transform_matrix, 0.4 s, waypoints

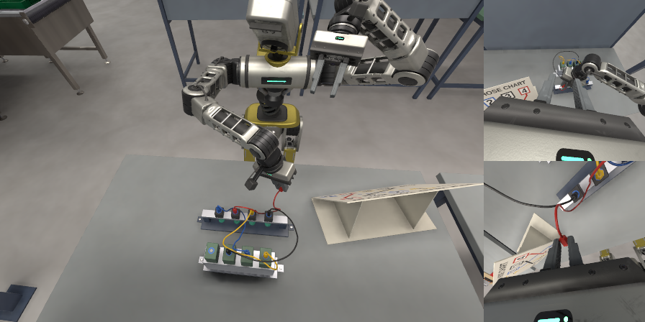R 527 28 235, 0 32 -95, -44 -85 -28, 15. L 434 96 528, 75 -25 -61, -32 -95 -2, 35. Base. Camera 885 -36 842, -59 -10 -80, -10 99 -5
right matrix: 0.896 -0.443 0.001 0.527 -0.421 -0.850 0.316 0.028 -0.139 -0.283 -0.949 0.235; gripper: 0.015
left matrix: 0.575 -0.323 0.752 0.434 -0.209 -0.946 -0.246 0.096 0.791 -0.016 -0.612 0.528; gripper: 0.035
base: 0.000 0.000 0.000

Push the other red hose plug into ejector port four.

right matrix: 0.901 -0.195 0.387 0.626 -0.286 -0.939 0.193 -0.064 0.326 -0.285 -0.902 0.270; gripper: 0.000
left matrix: 0.574 -0.323 0.752 0.434 -0.210 -0.946 -0.245 0.095 0.791 -0.017 -0.611 0.528
